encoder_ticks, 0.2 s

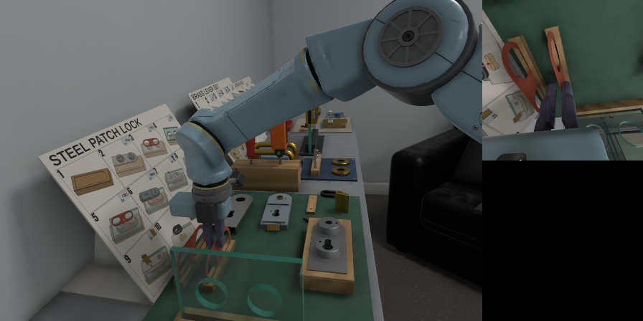R joints 13 54 27 69 -44 73 -124, 701 7 61, 1 0 -100, -87 -49 -1, 10. Torso joints 507. Base. Camera 277 336 403, 68 -65 -34, -71 -70 -8
2191,2662,2350,2837,1542,2873,643,10,507,0,0,2048

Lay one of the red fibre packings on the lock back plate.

2191,2662,2350,2837,1542,2873,642,1,507,0,0,2048
